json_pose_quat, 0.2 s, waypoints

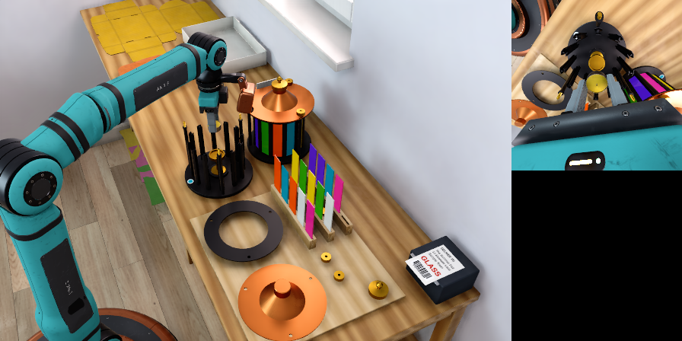R 600 215 201, 0 0 -100, 62 79 0, 37. Camera 84 -806 1072, 39 62 -68, 83 -56 -3
{"arm": {"position": [0.600, 0.215, 0.201], "rotation": [0.001, 0.327, 0.945, 0.000], "gripper": 0.037}}

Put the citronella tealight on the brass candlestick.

{"arm": {"position": [0.600, 0.214, 0.153], "gripper": 0.031}}
